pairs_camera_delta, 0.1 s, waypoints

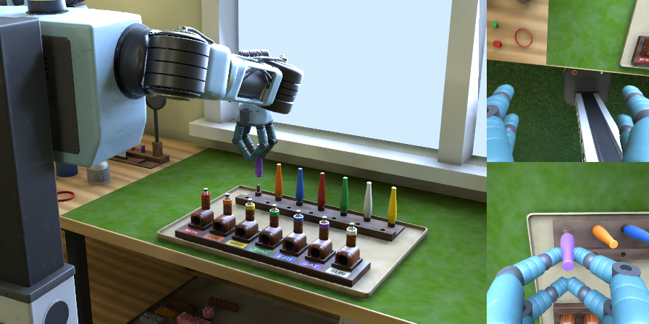R 27 -17 1667, 1 94 33, 84 17 -51, 6, tips 19 -11 130, 19 11 130, -19 5 128, -19 -5 128. L -359 -154 1515, 1 94 33, 89 15 -43, 112, tips 19 66 131, 19 -66 131, -19 -66 131, -19 66 131. Base. Camera 1439, -1 -94 -33

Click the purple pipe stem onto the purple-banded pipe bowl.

R: position x=+23 y=-11 z=-77 rotation rx=-0.5 ry=+0.0 rz=-0.1 grip=-6 thumb thumb_x=+0 thumb_y=+17 thumb_z=-9 index index_x=+0 index_y=-27 index_z=-16 middle middle_x=+0 middle_y=-20 middle_z=-13 ring ring_x=+0 ring_y=+20 ring_z=-13 | L: position x=+0 y=+0 z=+0 rotation rx=+0.1 ry=+0.0 rz=+0.0 | base forward=+0 left=-1 turn_left=+0.0
